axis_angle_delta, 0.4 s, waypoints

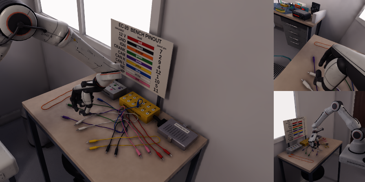R 531 20 51, -32 -5 -95, 7 99 -7, 5, tips 24 48 155, 26 86 157, 9 62 105, -14 57 94, -31 56 85. Base. Camera 54 -709 778, 64 52 -57, 66 -75 6

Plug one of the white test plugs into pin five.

position: -1.9 -0.4 -1.8; rotation: 1.00 0.03 0.00 2.2; gripper: 0.0; thumb: 0.1 0.4 -0.1; index: 0.1 -0.4 -0.1; middle: 0.0 0.1 0.0; ring: 0.0 0.1 -0.1; little: 0.1 0.0 -0.1
base: 0.0 0.0 0.0
